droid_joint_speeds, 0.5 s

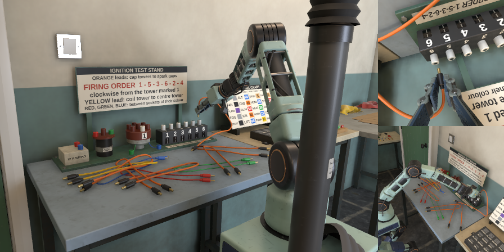R joints 26 36 -7 83 77 31 -90, 746 -283 144, 84 2 -54, -1 100 1, 13. Torso joints 164. Base. Camera -318 556 387, 79 -57 -23, -58 -81 2

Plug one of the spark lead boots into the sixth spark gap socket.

[0.01, 0.00, 0.01, 0.03, 0.02, -0.02, -0.05, 1.00, 0.000, 0.000, 0.000, 0.000]
